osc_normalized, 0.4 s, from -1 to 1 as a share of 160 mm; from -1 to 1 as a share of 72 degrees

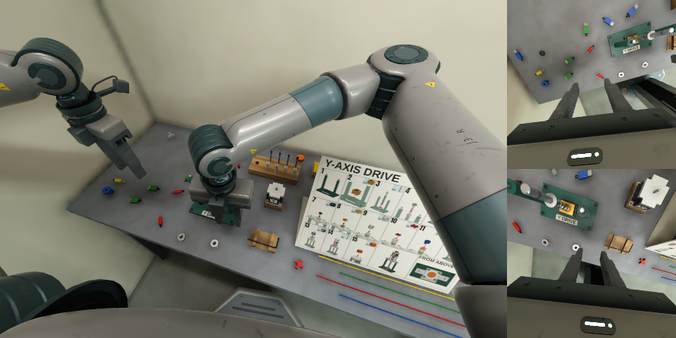R 340 113 917, -1 -1 -100, 0 -100 1, 42. L 404 391 1007, -1 0 -100, -30 -95 0, 60. Base. Head 9 50. Camera 131 15 1397, 63 10 -77, 15 -99 0

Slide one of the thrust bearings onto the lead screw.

[-0.124, 0.244, -0.413, 0.000, 0.000, 0.000, 0.35, 0.000, 0.002, -0.002, 0.000, 0.000, 0.000, 0.06, 0.000, 0.000, 0.000, 0.000, 0.000]
